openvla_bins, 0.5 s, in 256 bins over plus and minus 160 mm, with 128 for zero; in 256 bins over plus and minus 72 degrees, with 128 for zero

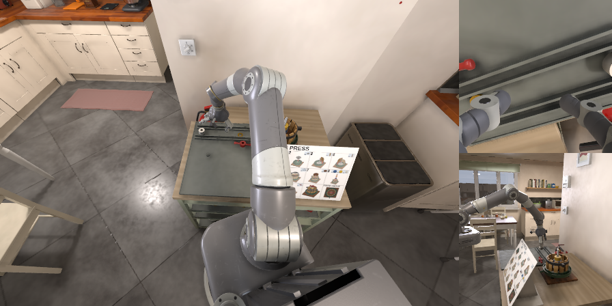R -54 -160 1093, 3 47 88, -90 -38 23, 56, tips 0 -41 176, 30 125 156, 0 39 178, -30 124 157. Base. Camera 907, 0 -58 -81

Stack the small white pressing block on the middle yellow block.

38 121 168 132 122 118 92 128 128 128 128 128 128 128 127 128 128 128 128 128 128 128
